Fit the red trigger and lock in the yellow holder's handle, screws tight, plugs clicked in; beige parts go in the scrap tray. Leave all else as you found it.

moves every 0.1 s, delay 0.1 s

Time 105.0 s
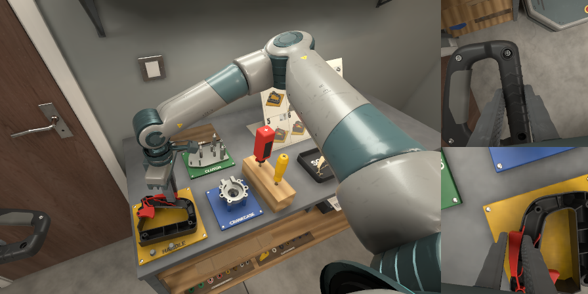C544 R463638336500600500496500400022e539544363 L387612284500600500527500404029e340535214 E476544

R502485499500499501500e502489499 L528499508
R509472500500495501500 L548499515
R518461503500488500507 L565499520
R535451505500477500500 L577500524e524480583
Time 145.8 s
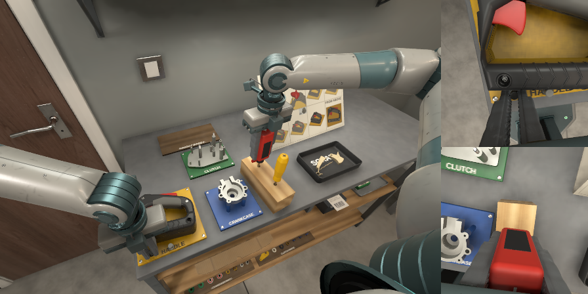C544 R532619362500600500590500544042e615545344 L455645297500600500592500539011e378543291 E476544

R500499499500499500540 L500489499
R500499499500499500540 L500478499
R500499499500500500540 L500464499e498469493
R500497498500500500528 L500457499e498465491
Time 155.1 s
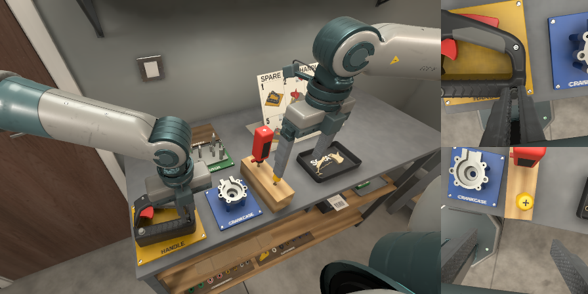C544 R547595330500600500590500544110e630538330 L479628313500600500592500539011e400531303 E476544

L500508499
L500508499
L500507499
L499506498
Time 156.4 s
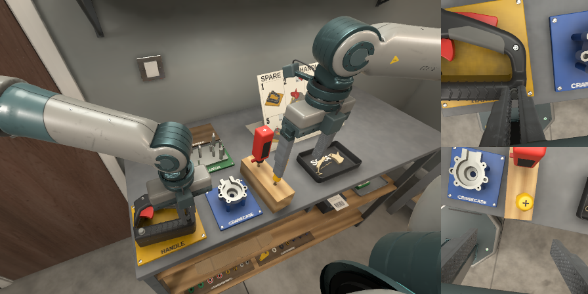C544 R547594330500600500590500544110e630538330 L479630313500600500592500539011e400532303 E476544

hold
hold
L499496498500500500519
hold
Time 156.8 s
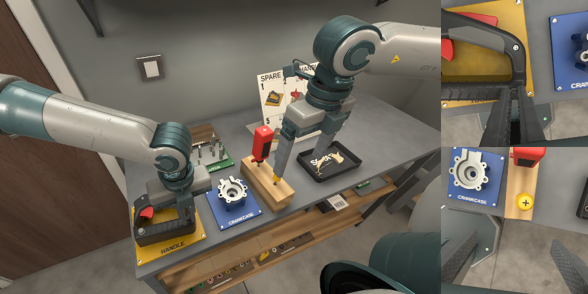C544 R547594330500600500590500544110e630538330 L479629313500600500592500539030e400532303 E476544

hold
hold
L498495499
L496485497
L487475491500500500506
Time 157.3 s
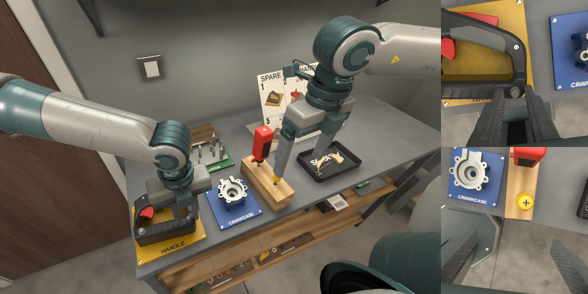C544 R547594330500600500590500544110e630538330 L478628313500600500592500539030e399530302 E476544

L473468482
L457469472500500500517
L444474464
L438480460500500500515
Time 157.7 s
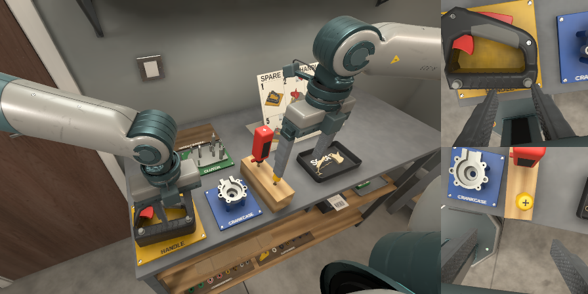C544 R547594330500600500590500544110e630538330 L469619307500600500592499539053e387523293 E476544

L435485459e438489446
R500499499 L439489461
L446491465
L456493471
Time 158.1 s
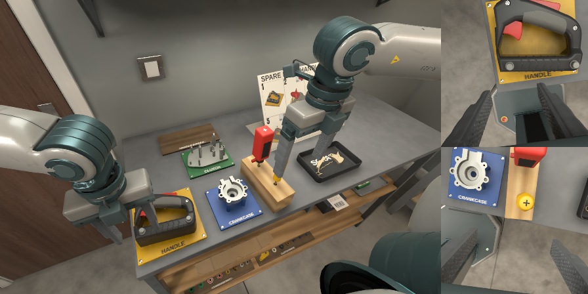C544 R547594330500600500590500544110e631538330 L450614295501600501592499539068e368521276 E476544

L467495478
L478497485499501501503
hold
L495499496
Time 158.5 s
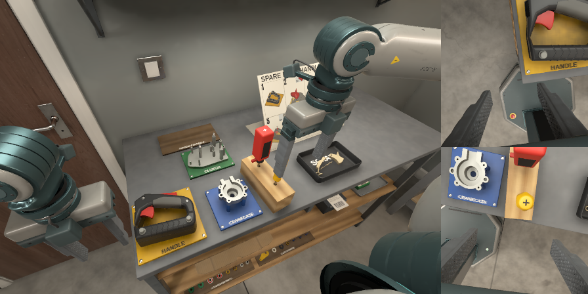C544 R547595330500600500590500544110e631538330 L439613288501600501592499539068e360521266 E476544

hold
hold
hold
hold
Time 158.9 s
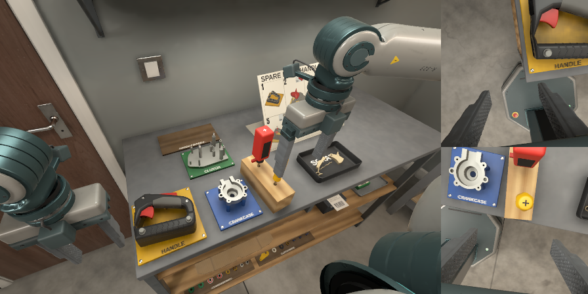C544 R547595330500600500590500544110e631538330 L438613288500600500592500539071e360521266 E476544

hold
hold
hold
hold
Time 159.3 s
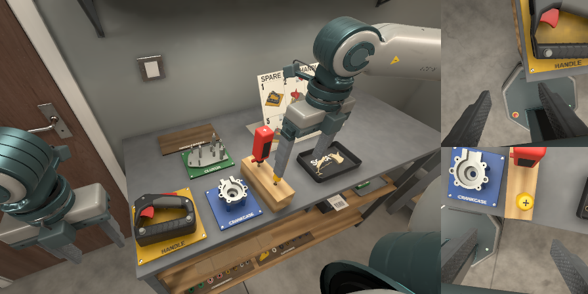C544 R547595330500600500590500544110e631538330 L438613288500600500592500539071e360521266 E476544

hold
hold
hold
hold
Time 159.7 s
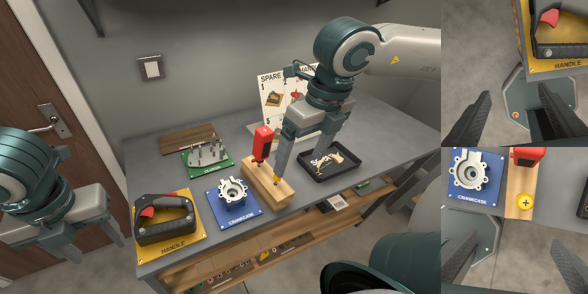C544 R547595330500600500590500544110e631538330 L438613288500600500592500539071e360521266 E476544

done
